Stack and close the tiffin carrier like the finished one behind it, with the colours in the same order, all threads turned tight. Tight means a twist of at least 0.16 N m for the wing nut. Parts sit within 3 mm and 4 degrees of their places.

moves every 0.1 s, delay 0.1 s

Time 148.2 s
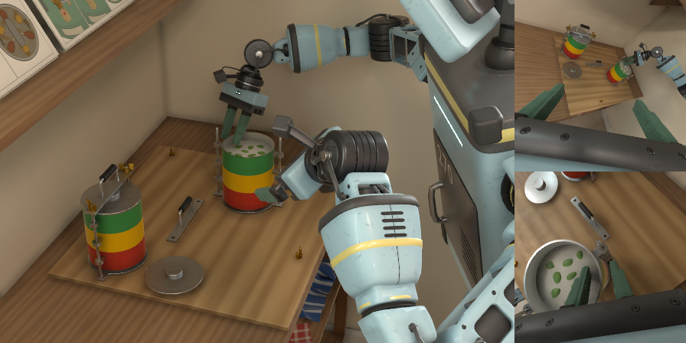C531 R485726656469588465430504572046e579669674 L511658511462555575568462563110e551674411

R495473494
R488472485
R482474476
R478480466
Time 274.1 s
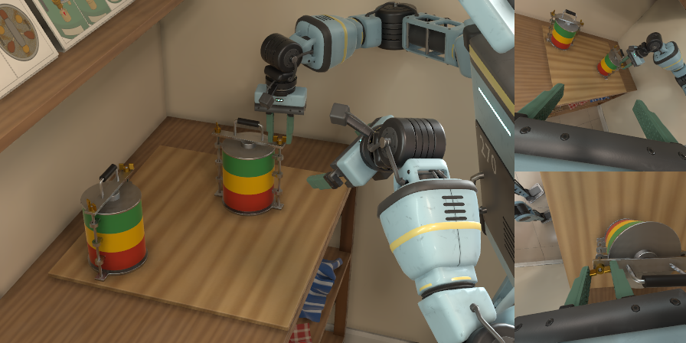C531 R515719637501600500407501537032e582663675 L531658519463555575569462562110e571674419

R500501499500552501500
R500501500500551501500
R500501500500551501500
R500501500500552500500
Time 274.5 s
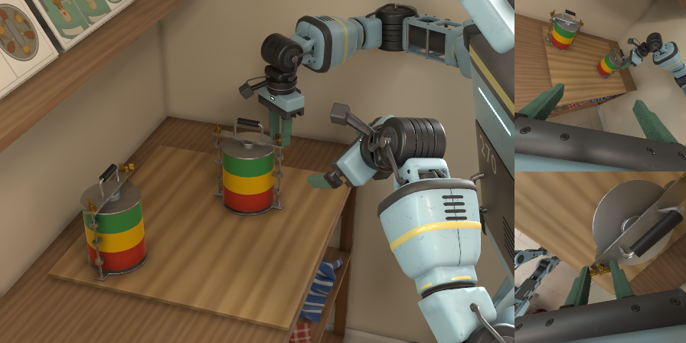C531 R515719637500600500460500592032e582664675 L532658519463555575569462562110e571674419

R500501500500552500500e500498500
R500501500500552501500
R500501500500552501500
R500501500500552500500
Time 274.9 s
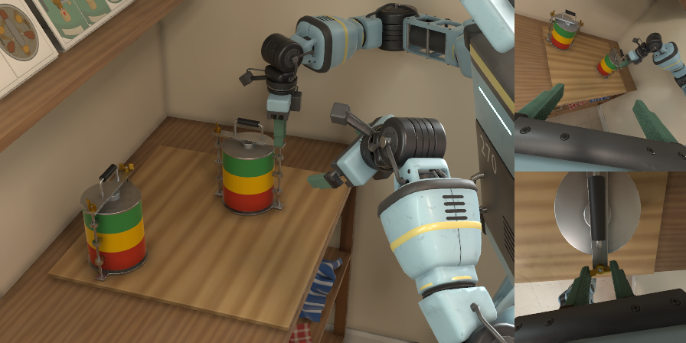C531 R515719637500600500537500593032e582664675 L532658519463555575569462562110e571674419

R500501500499551500500
R500501500499551500500
R500501500500552500500
R500501500500552500500
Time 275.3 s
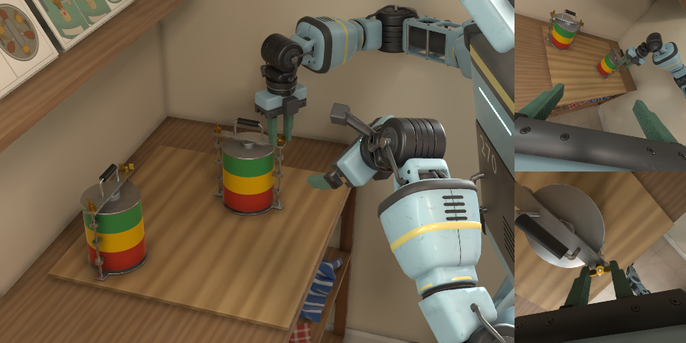C531 R515719637500600500591499541032e582665675 L532658519463555575569462562110e571674419

R500501500499552501500e501498501
R500501500499552501500
R500501500500552500500
R500501500500552500500
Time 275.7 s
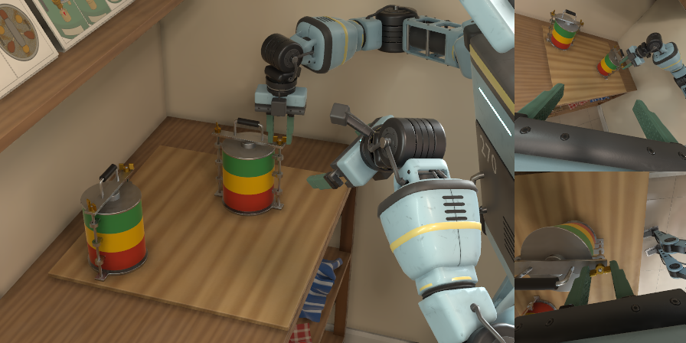C531 R515719637501600500593499464032e582665674 L532658519463555575569462562110e571674419

R500501500500540501500
R500501500500519501500
hold
hold
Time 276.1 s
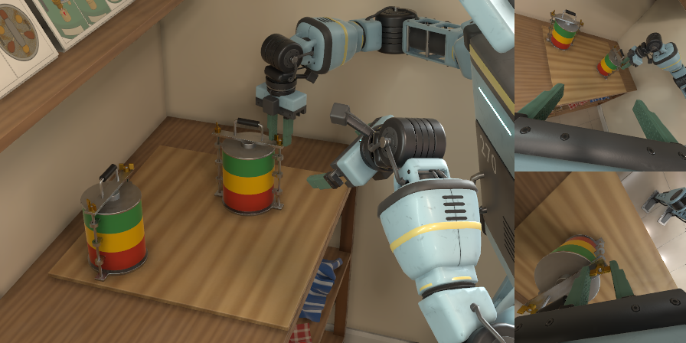C531 R515719637500600500574500433032e582665675 L532658519463555575569462562110e571674419

R500501500500500500510
R500501500500500500508
hold
hold
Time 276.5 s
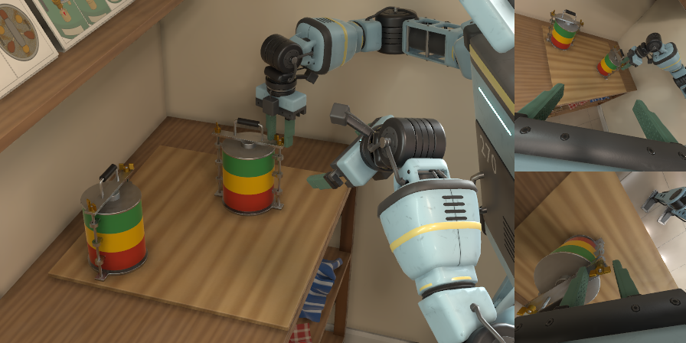C531 R515719637501600500574500433040e582666674 L532658519463555575569462562110e571674419

R500499500500496500500
R500500500500478500500
R500500500500459500500
R500500500500450500500
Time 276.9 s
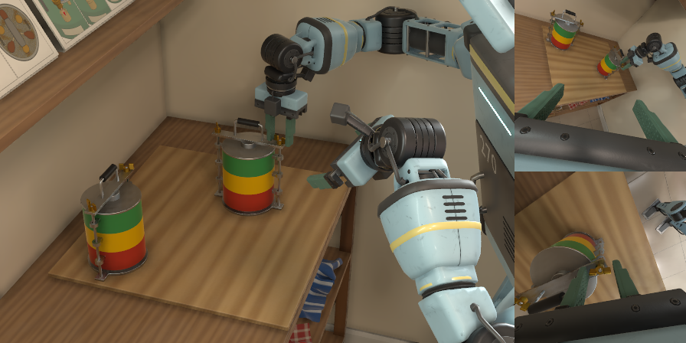C531 R515719637500600500592500460040e582665675 L532658519463554575569462562110e571674419

R500500500500449500500
R500500500501449500500e500496501
R500500500501449500500
R500500500500449500500
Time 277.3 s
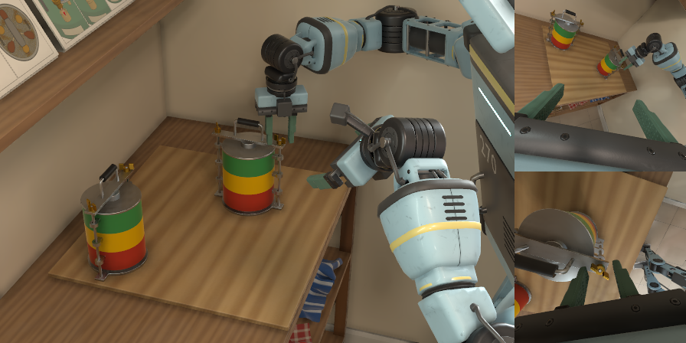C531 R515719637500600500594500535040e582664675 L532658519463555575569462562110e571674419

R500500500500449500500
R500500500500449500500
R500500500501449500500
R500500500501449500500
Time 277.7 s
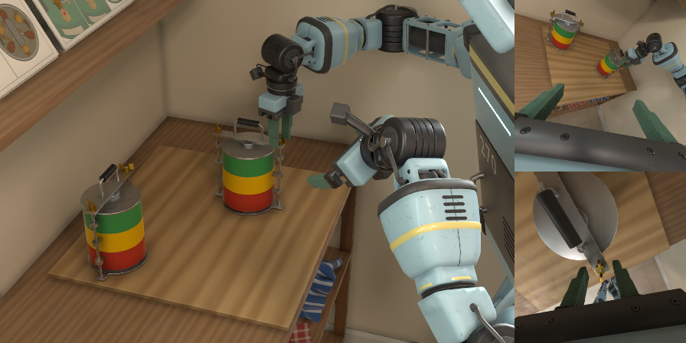C531 R515719637500600500543500591040e582664675 L532658519463555575569462562110e571674419

R500500500500449499500
R500500500500449499500e500496500
R500500500500448500500
R500499500500448500500
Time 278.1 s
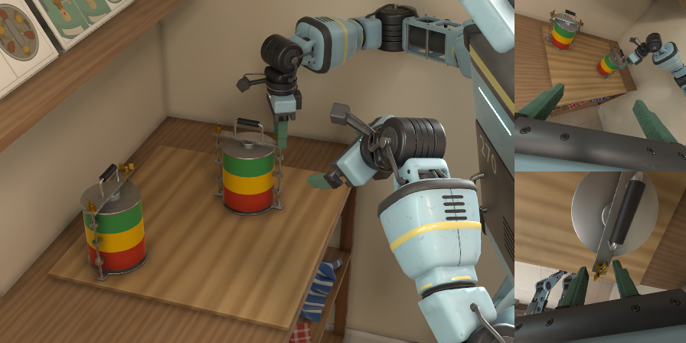C531 R515719637500600500467500594040e582663675 L532658519462554575569462562110e571674419

R500501500501449500500
R500500500500449500500
R500500500500449500500
R500500501500449500500
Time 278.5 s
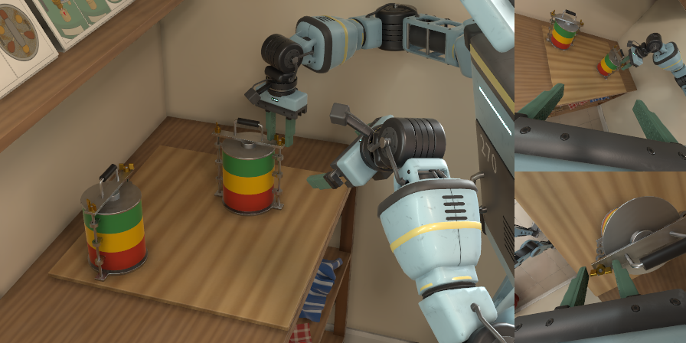C531 R515719637500600500410500544040e582663675 L531658519463555575569462562110e571674419

R500500500501449500500
R500500500501449500500
R500500500500452500500e499496501
R500500500500470499500
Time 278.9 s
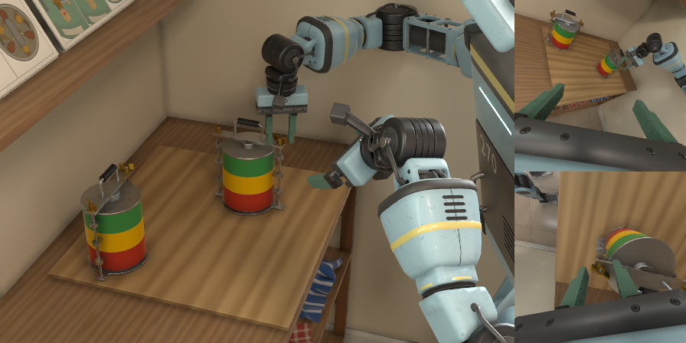C531 R515719637500600500404500471040e582663675 L531658519462554575569462562110e571674419

hold
R500499500500499500500
hold
R500501500500500500461
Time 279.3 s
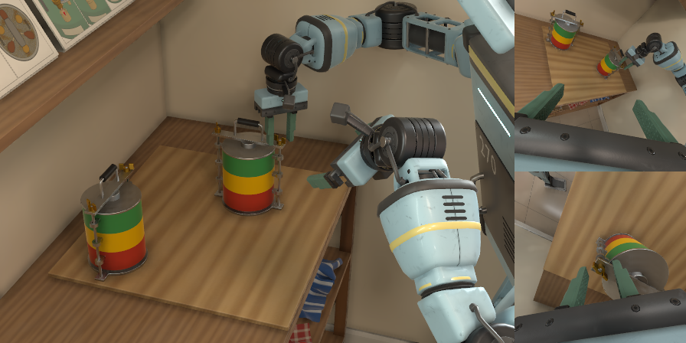C531 R515719637500600500407500462040e582662675 L532658519463554575569462562110e571674419

hold
hold
hold
hold
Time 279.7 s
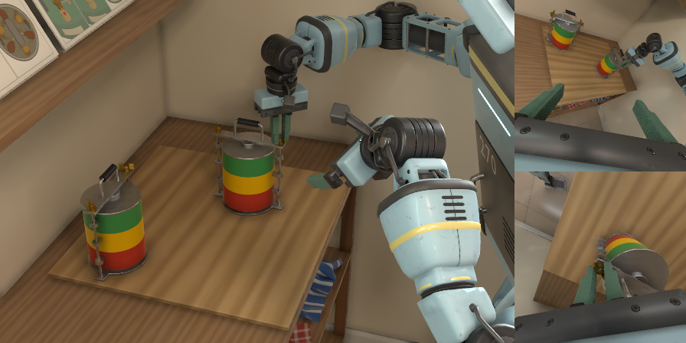C531 R515719637500600500407500462014e582662675 L532658519463555575569462562110e571675419

hold
R500500500500503500500
R500500500500521500500
R500500500499540501500
R500500500499549501500
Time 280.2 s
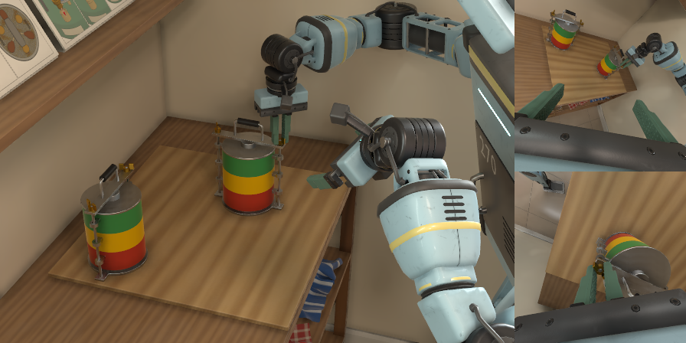C531 R515719637500600500401500483014e582663675 L532658519463555575569462562110e571675419

R500500500499551501500
R500500500500551500500
R500500500500550500500
R500500500499550501500e501498500
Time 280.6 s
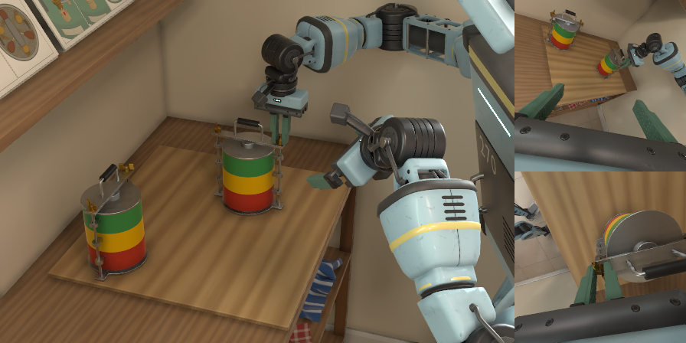C531 R515719637500600500417500556014e582664675 L532658519463555575569462562110e571675419

R500500500499551501500
R500500500499551500500
R500500500499551500500
R500500500500550500500
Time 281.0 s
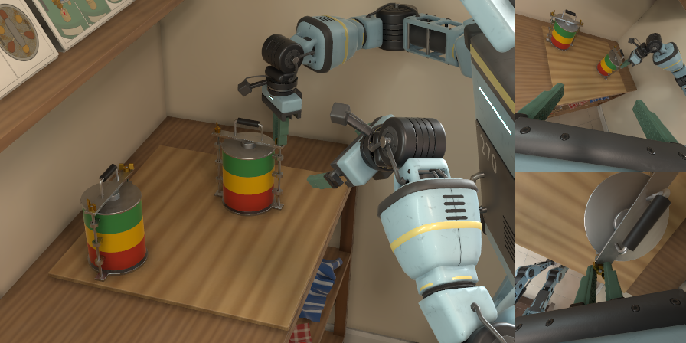C531 R515719637500600500479500598014e583664675 L532658519463555575569462562110e571674419

R500500500500550500500
R500500500499551500500
R500500500499551500500e501498501
R500500500499551500500
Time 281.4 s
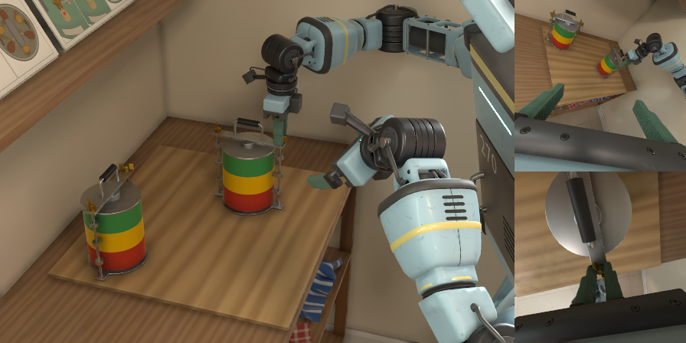C531 R515719637500600500552500585014e582664675 L532658519463555575569462562110e571674419

R500500500500551501500
R500500500500550501500
R500500500499548500500
R500500500499538500500
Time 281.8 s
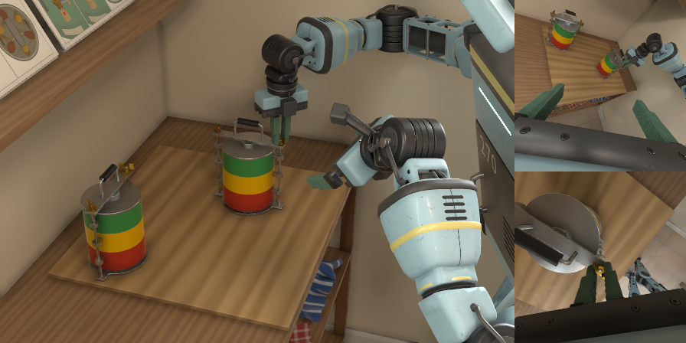C531 R515719637500600500596500527014e582665675 L532658519463555575569462562110e571674419

R500500500500527500500
R500500500500523500500
R500500500499521500500
R500500500500513500500
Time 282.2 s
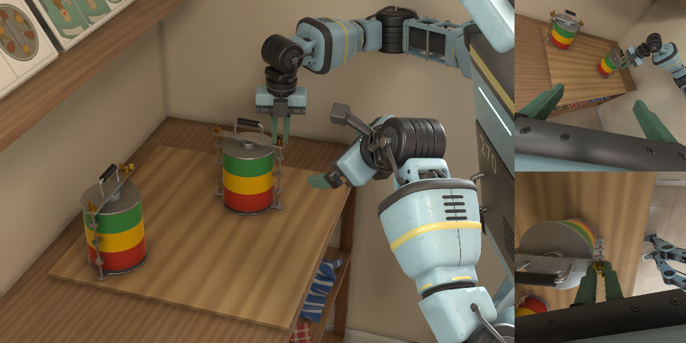C531 R515720637500600500599500486014e582665675 L532658519463555575569462562110e571674419

R501500501500505500500
hold
hold
R501500500500500500526
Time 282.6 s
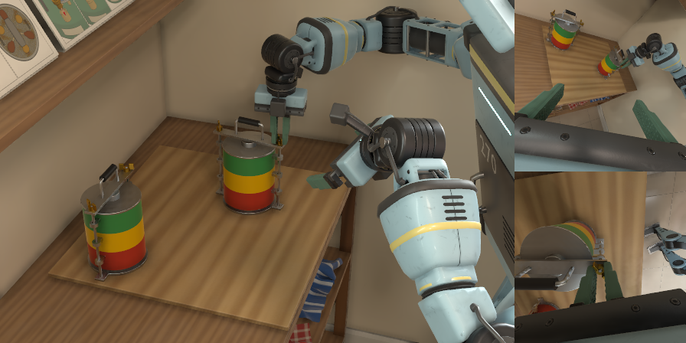C531 R515720637500600500598500478014e583665675 L531658519463555575569462562110e571674419

hold
hold
hold
hold
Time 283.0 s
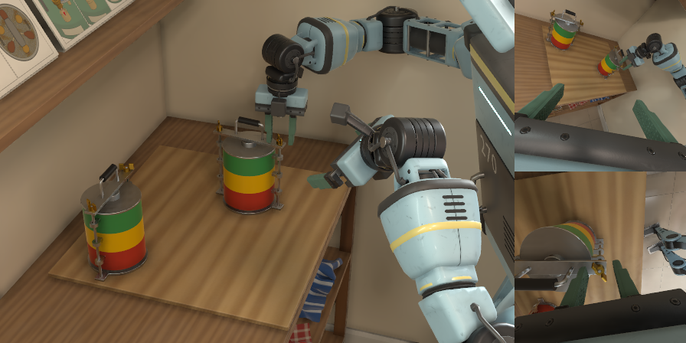C531 R515719637500600500598500478040e583665675 L532658519463555575569462562110e571674419

hold
R500492500
R500483500
R502477497
R506476494
